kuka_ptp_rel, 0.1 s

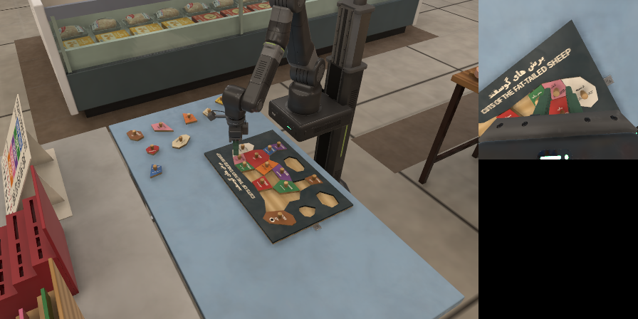R joints -29 40 95 0 45 -122, 492 161 60, 0 0 -100, -49 -87 0, 28. Torso joints 430. Base. Camera 1014 1163 945, -36 -68 -64, -88 48 -1

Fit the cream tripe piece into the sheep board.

PTP_REL {A1 2.85, A2 0.25, A3 -1.20, A4 -0.05, A5 0.91, A6 -0.34}
